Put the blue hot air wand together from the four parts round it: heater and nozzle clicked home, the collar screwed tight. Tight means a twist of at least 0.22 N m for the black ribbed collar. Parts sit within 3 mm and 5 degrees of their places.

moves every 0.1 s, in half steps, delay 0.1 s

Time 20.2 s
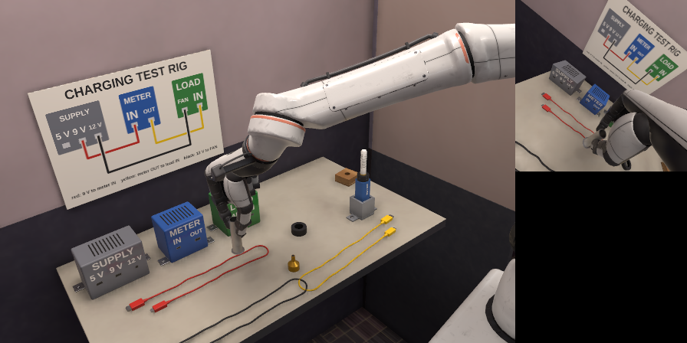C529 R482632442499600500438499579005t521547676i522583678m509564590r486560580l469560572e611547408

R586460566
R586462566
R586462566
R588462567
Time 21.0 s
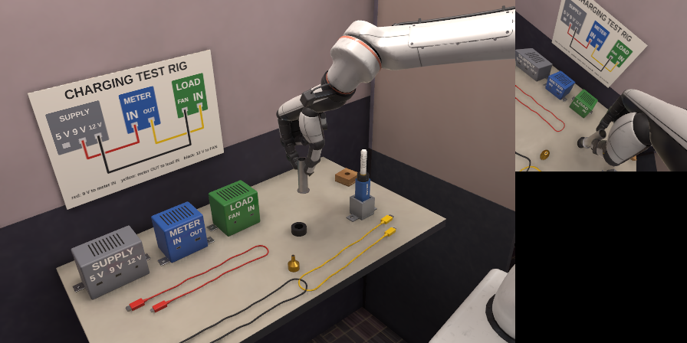C529 R519615470499600500438499579005t521547676i522583678m509564590r486560580l469560572e636549397

R584462566
R586462566
R586462566
R584464566
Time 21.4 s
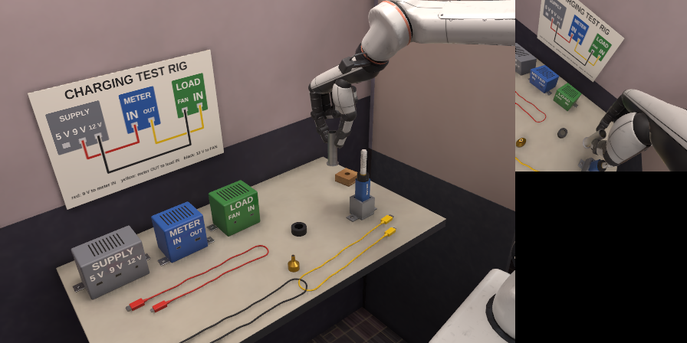C529 R534608482498600500438499579005t521547676i522583678m509564590r486560580l469560572e637550391

R573480559
R563498549
R538516531
R516526512
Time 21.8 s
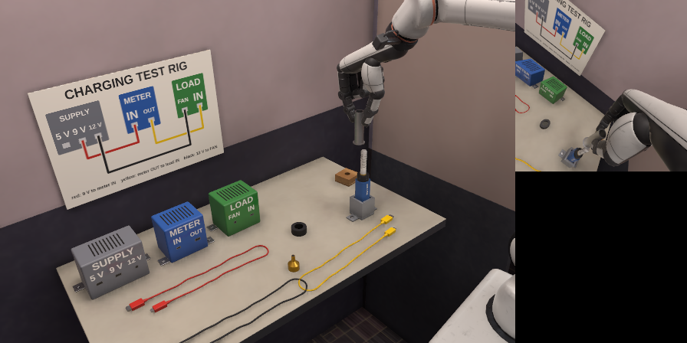C529 R551604495498600500438499579005t521547676i522583678m509564590r486560580l469560572e632550386

R503520503
hold
R500498500500500498500
hold
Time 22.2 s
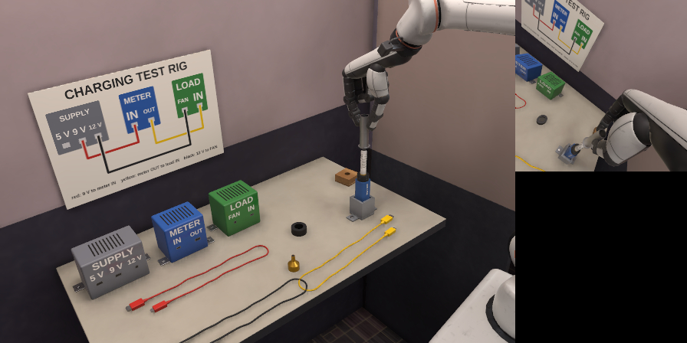C529 R553608496499600500439500579005t521547676i522583678m509564590r486560580l469560572e632550386

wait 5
R500500500
hold
hold
hold
R500502500
R500506500
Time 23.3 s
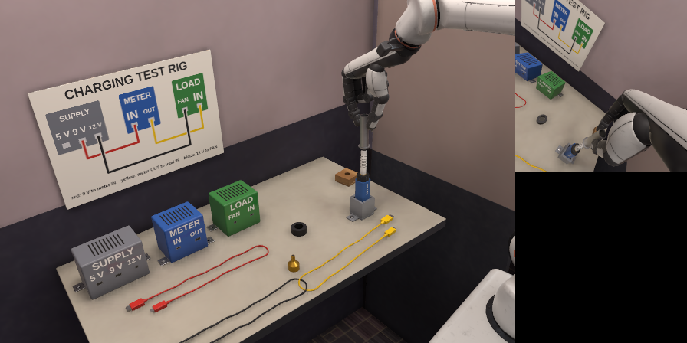C529 R553608496500600500439500579005t521547676i522583678m509564590r486560580l469560572e632550386

R500508500
R500508498
R500508498
R500508500
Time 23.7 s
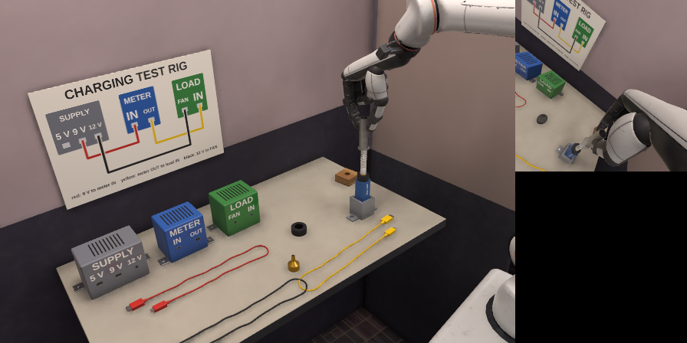C529 R552609496500600500439500579005t521547676i522583678m509564590r486560580l469560572e632550386

R500508500
R502508500
R502506500
R500506500
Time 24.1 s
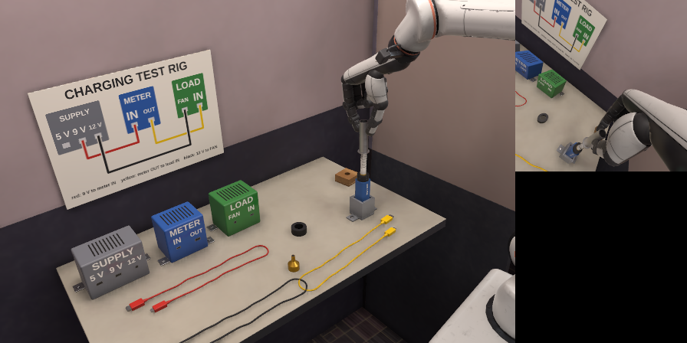C529 R552611496500600500439500579005t521547676i522583678m509564590r486560580l469560572e632550386

R500506500
Rt503515496r500502499
hold
hold
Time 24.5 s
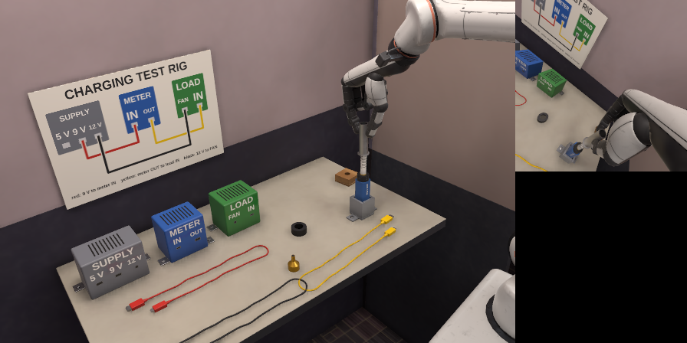C529 R552612496500600500439500579005t521547676i522583678m509564590r486560580l469560572e632550386

R500514498
R502528498
R502540500
R502542500
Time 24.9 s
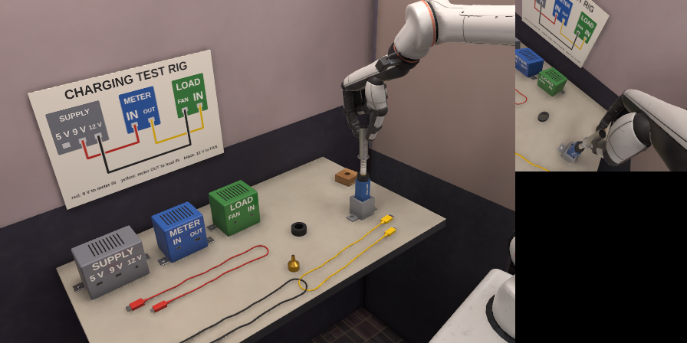C529 R552616496500600500439500579005t522547676i522583678m509564590r486561579l469560572e632550386

R500542498
R500536498
R502526498
R502518500
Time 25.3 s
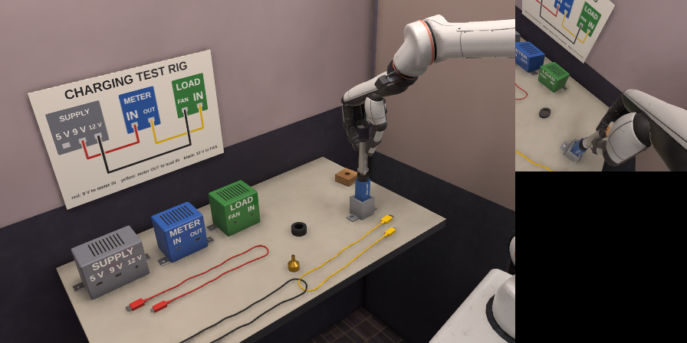C529 R552625496500600500439500579005t522547676i522583678m509564590r486561579l469560572e632550386

hold
hold
hold
Ri502488496m500500499
Rt502507498i501497499m500499504
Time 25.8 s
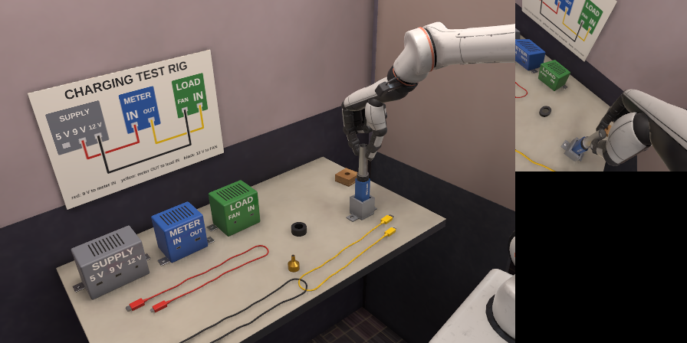C529 R553627496500600500439500579005t522547676i522583678m509564590r486561579l469560572e632550386

R500502500t501487503i502522504m499494527r500499502l500500501
Rt499462504i505543504m496529574r500496504l501499502
Rt499440499i505555499m495574580r500497509l501497507
Rt499452496i508541495m500579553r500498507l501497509
